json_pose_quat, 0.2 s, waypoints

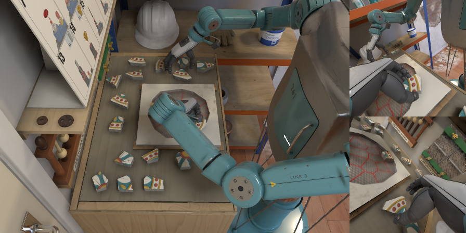R 428 -364 60, 0 0 -100, 98 22 0, 73, tips 15 3 124, 21 91 126, 4 91 126. L 388 -81 69, -34 8 -94, 21 98 0, 39, tips 16 -18 125, 21 -73 125, 4 -72 125. Base. Camera 486 497 842, -3 -62 -79, -100 3 1
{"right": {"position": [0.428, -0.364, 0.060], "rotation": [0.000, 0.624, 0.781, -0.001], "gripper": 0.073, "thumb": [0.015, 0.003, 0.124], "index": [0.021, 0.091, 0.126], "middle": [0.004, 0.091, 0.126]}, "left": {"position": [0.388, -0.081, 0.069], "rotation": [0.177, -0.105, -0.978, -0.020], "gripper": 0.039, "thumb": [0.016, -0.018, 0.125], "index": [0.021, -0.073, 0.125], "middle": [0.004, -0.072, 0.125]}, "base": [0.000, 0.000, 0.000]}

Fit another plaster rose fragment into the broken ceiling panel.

{"right": {"rotation": [0.000, 0.624, 0.782, -0.001]}, "left": {"position": [0.385, -0.100, 0.066], "rotation": [0.168, -0.234, -0.957, -0.043], "gripper": 0.025, "thumb": [0.017, -0.026, 0.124], "index": [0.021, -0.067, 0.124], "middle": [0.004, -0.069, 0.125]}}
